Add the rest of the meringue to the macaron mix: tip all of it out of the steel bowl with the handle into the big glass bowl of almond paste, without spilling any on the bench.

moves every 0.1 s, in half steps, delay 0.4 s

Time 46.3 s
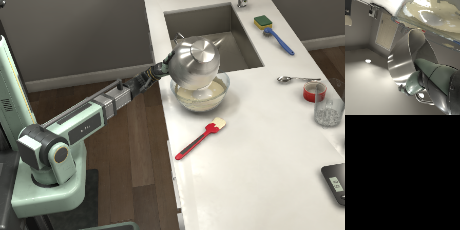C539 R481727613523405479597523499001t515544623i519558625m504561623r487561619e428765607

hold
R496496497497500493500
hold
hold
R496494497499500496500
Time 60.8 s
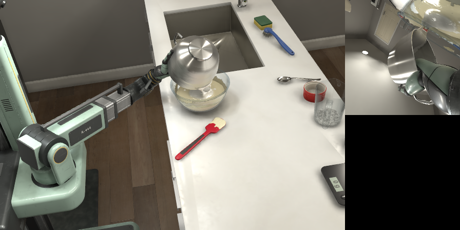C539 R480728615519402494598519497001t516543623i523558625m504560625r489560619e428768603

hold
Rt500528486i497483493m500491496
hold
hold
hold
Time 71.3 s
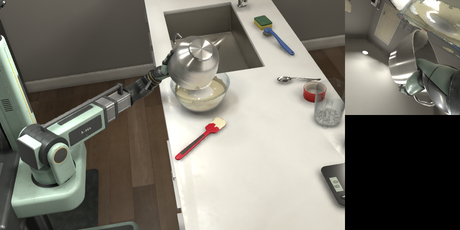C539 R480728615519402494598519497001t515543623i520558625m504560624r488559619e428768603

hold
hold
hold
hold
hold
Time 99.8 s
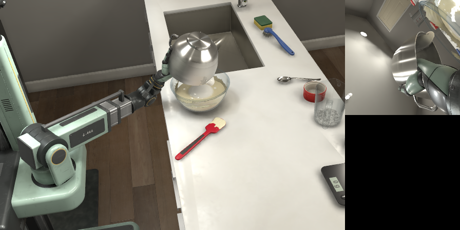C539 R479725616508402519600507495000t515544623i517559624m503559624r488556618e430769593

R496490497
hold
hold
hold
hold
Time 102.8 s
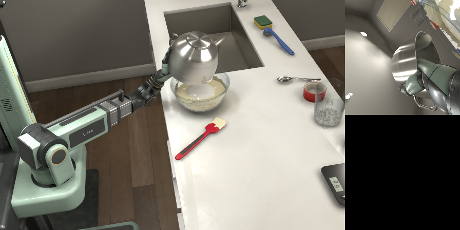C539 R479725616508402519600507495000t515544623i517559624m503559624r487556619e430769593

R496420497
R496458497
R496524497
R500516498
R498462498
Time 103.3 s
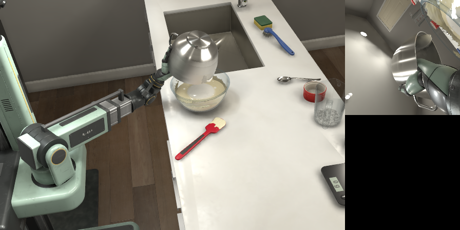C539 R479719616508402519600507495000t515544623i517559624m504559624r487556619e430764593

R496470497
R494526497
R498516500
R498462500
R496470497
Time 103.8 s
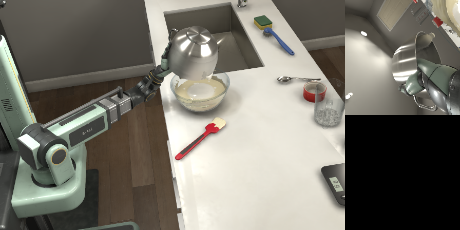C539 R478716616508402519600507495000t514544623i517559624m504559624r487557619e430762593

R497526495
R500516498
R498462498
R494470497
R494526497
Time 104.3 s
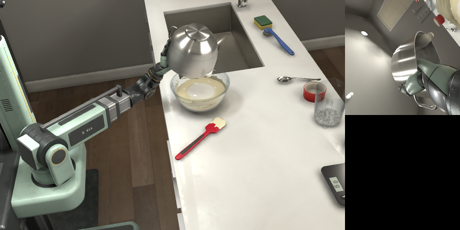C539 R478719616508402519600507495000t514544623i517559624m504560624r487557619e430765593

R498516500
R500462500
R496470497
R497526495m500495498r501499500
R498516498
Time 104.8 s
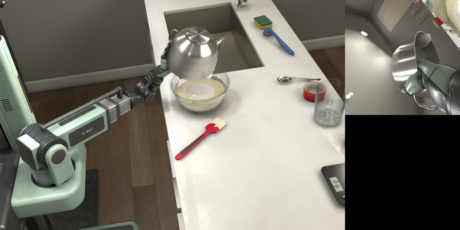C539 R479722616508402519600507495000t515544623i517559624m504560624r487556619e430767593

R498462498
R494470497
R496526497
R500516500
R500462500
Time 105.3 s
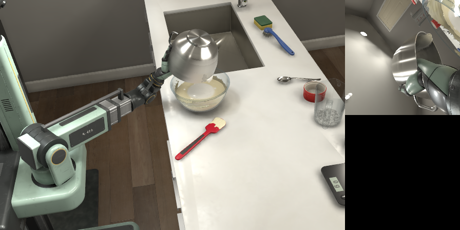C539 R479719616508402519600507495000t514544623i517559624m503559624r488556619e430764593

R494470497
R495526495
R498516498
R500462498
R496470497
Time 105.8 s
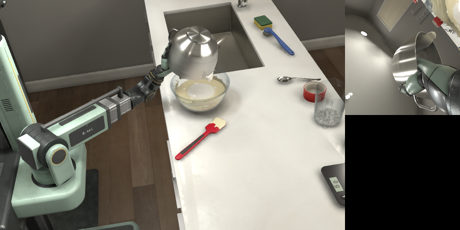C539 R478716616508402519600507495000t514544623i517559624m503559624r488556619e430762593

R496526497m501496499r500498499
R498516498
R498462500
R494470497
R496526497
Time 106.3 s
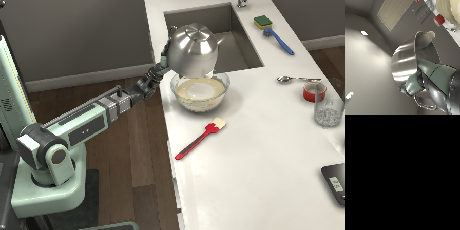C539 R478719616508402519600507495000t514544623i517559624m503560624r488557619e430765593

R500516498
R500462498m500495498
R494470497
R494526497
R498516500
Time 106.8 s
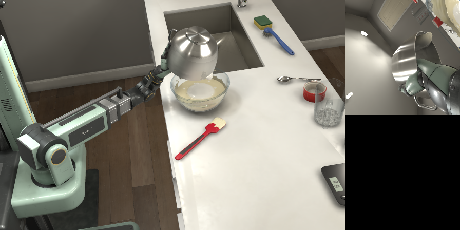C539 R479722616508402519600507495000t515544623i517559624m504560624r487556619e430767593

R498462500
R496470497
R497526495
R500516498
R498462498
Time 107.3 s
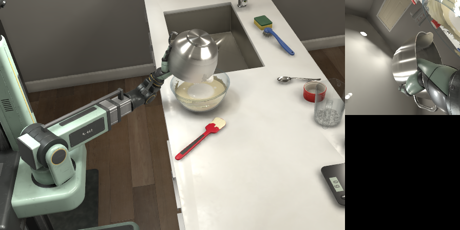C539 R479719616508402519600507495000t514544623i517559624m503559624r487556618e430764593

R494470497
R494526497
R500516500
R500462500
R496470497
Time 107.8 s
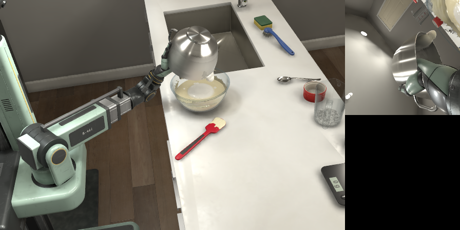C539 R478716616508402519600507495000t514544623i517559624m503559624r487556619e430762593

R495526495
R498516498
R498462498
R496470497
R496526497
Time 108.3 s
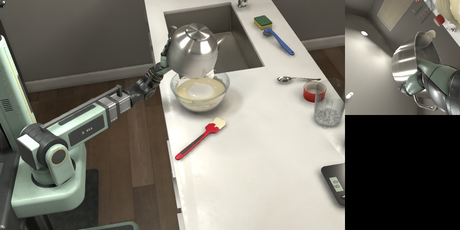C539 R478719616508402519600507495000t514544623i517559624m503559624r487556619e430765593

R498516498
R498462500
R494470497
R496526497
R500516498
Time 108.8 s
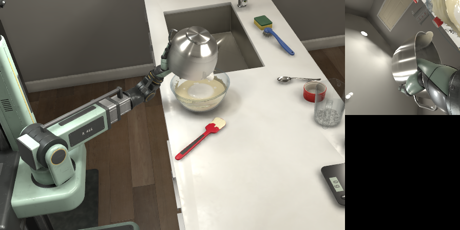C539 R479722616508402519600507495000t515544623i517559624m503559624r488556618e430767593

R500462498
R494470497
R494526497
R498516500
R500462500
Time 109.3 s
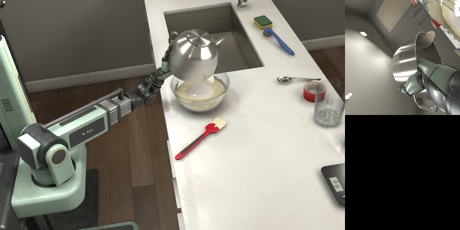C539 R479719616508402519600507495000t515544623i517559624m503559624r488556618e430764593

R496470497
R497526495
R498516498
R498462498
R494470497
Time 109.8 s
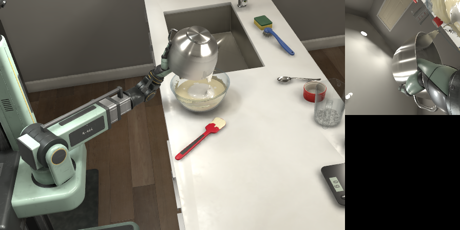C539 R478716616508402519600507495000t514544623i517559624m503559624r487556618e430762593

R496526497
R500516498
R498462500
R494470497
R494532497
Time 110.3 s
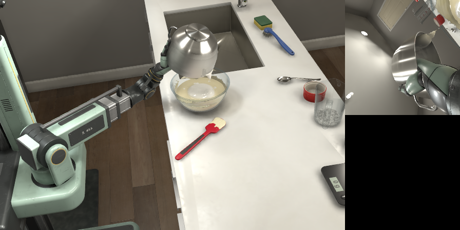C539 R478719616508402519600507495000t514544623i517559624m503559624r487556618e430765593

R500560498
R500536498
hold
hold
hold
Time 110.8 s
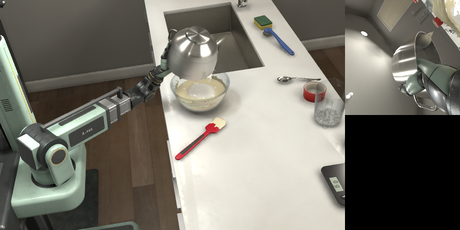C539 R479724616508402519600507495000t515544623i517559624m503559624r488556618e430768593

hold
hold
hold
R498494500
hold
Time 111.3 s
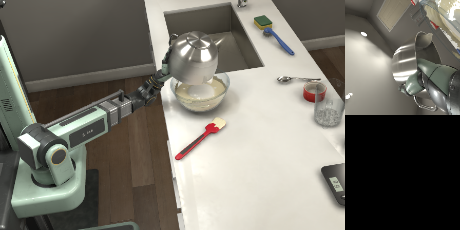C539 R479725616508402519600507495000t515544623i517559624m503559624r487556618e430769593

hold
hold
hold
hold
hold
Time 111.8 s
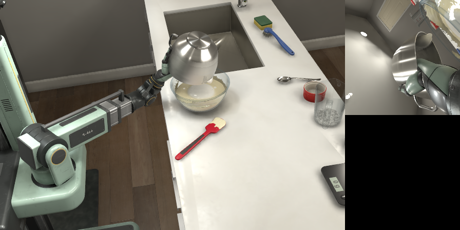C539 R479725616508402519600507495000t515544623i517559624m503559624r487556618e430769593

hold
hold
hold
hold
hold
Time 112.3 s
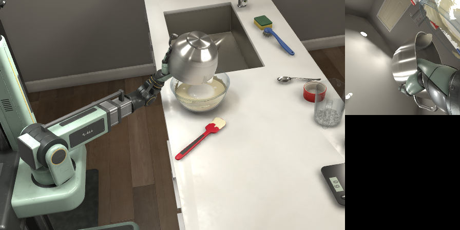C539 R479725616508402519600507495000t515544623i517559624m503559624r487556618e430769593

hold
hold
hold
hold
hold
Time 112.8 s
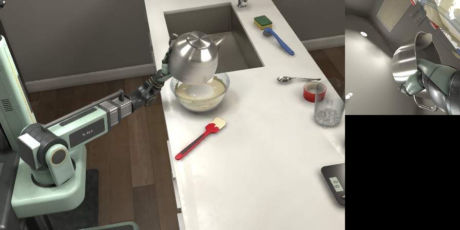C539 R479725616508402519600507495000t515544623i517559624m503559624r487556618e430769593

hold
hold
hold
R498488498
R498450498
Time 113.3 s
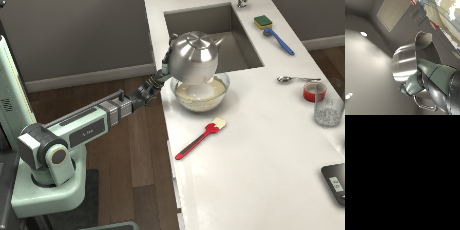C539 R479725616508402519600507495000t515544623i517559624m503559624r487556618e430769593

R496422497
R496462497
R496524497
R498516498
R498462498
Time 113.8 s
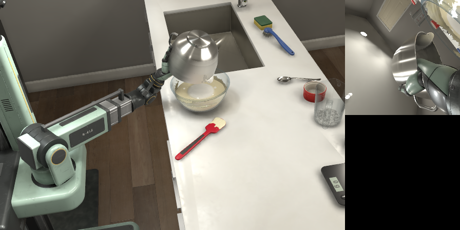C539 R479719616508402519600507495000t515544623i517559624m503559624r488556618e430764593

R494472497
R496526497
R500516498
R500462498
R494470497
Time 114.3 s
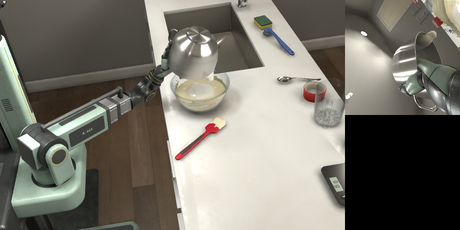C539 R478716616508402519600507495000t515544623i517559624m503559624r487556618e430762593

R494526497
R498516500
R500462498
R496470497
R497526495
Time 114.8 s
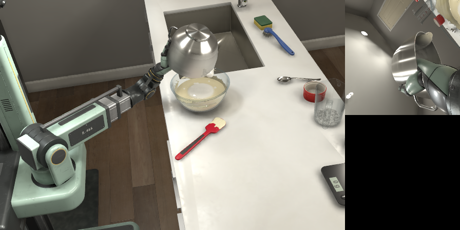C539 R478719616508402519600507495000t515544623i517559624m503559624r487556618e430765593

R498516498
R498462500
R494470497
R496526497
R500516498
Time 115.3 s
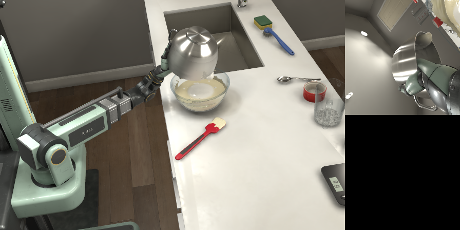C539 R479723616508402519600507495000t515544623i517559624m503559624r488556618e430767593

R500462500
R494470497
R494526497
R498516498
R500462498
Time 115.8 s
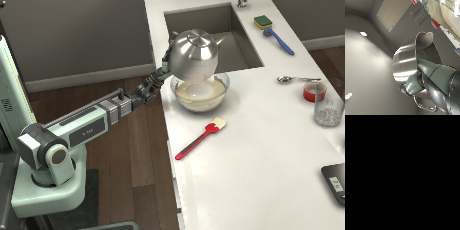C539 R479719616508402519600507495000t515544623i517559624m503559624r488556618e430764593

R496470497
R496526497
R498516500
R498462500
R494470497
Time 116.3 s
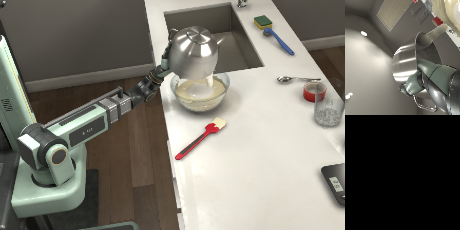C539 R479716616508402519600507495000t515544623i517559624m503559624r487556618e430762593

R497526495
R498518498
R498462498
R494470497
R496524497
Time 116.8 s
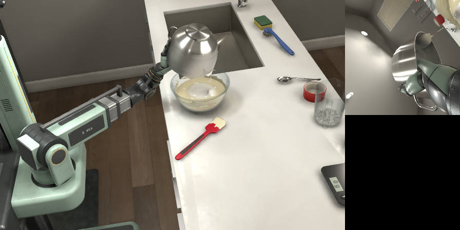C539 R478719616508402519600507495000t515544623i517559624m503559624r487556618e430765593

R500516498
R500464500
R494470497
R494526497
R498516498
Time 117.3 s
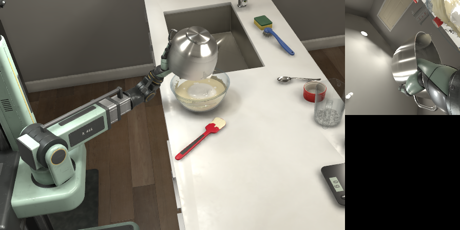C539 R479722616508402519600507495000t515544623i517559624m503559624r488556618e430767593

R500462498
R496470497
R496526497
R498516500
R498462500
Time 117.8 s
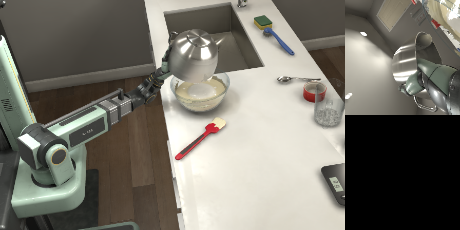C539 R479719616508402519600507495000t515544623i517559624m503559624r488556618e430764593

R494470497
R497526495
R500516498
R500462498
R494470497
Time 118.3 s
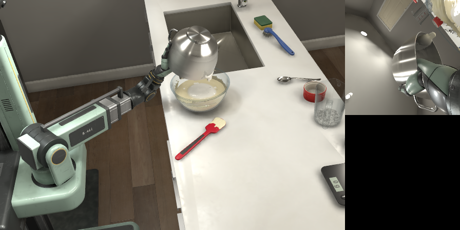C539 R478716616508402519600507495000t515544623i517559624m503559624r487556618e430762593

R494526497
R498516500
R498462500
R496470497
R497526495
